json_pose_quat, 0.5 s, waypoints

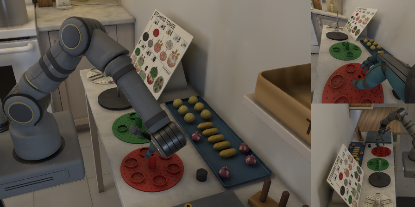R 367 -152 69, -32 39 -87, 77 64 0, 40, tips 13 13 104, 18 66 105, 4 65 105. Base. Camera 145 -779 639, 29 80 -53, 94 -34 1
{"arm": {"position": [0.367, -0.152, 0.069], "rotation": [0.233, -0.409, -0.875, -0.112], "gripper": 0.040, "thumb": [0.013, 0.013, 0.104], "index": [0.018, 0.066, 0.105], "middle": [0.004, 0.065, 0.105]}, "base": [0.000, 0.000, 0.000]}

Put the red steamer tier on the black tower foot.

{"arm": {"position": [0.368, -0.153, 0.041], "gripper": 0.025, "thumb": [0.013, 0.020, 0.104], "index": [0.018, 0.057, 0.105], "middle": [0.004, 0.056, 0.105]}}
